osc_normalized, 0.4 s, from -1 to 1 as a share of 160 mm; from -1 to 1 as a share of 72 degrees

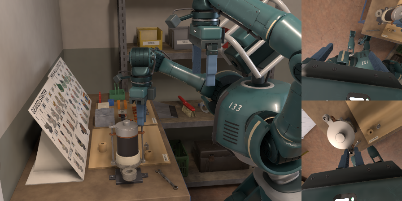R 391 -57 209, 0 0 -100, -37 -93 0, 17. L 263 188 417, 0 0 -100, 0 -100 0, 110. Base. Camera 502 987 625, -13 -94 -32, -99 14 -1

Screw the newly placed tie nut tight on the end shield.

[0.001, -0.002, 0.002, 0.001, -0.001, 0.615, 0.69, 0.000, 0.000, 0.000, 0.000, 0.000, 0.000, -1.00, 0.000, 0.000, 0.000]
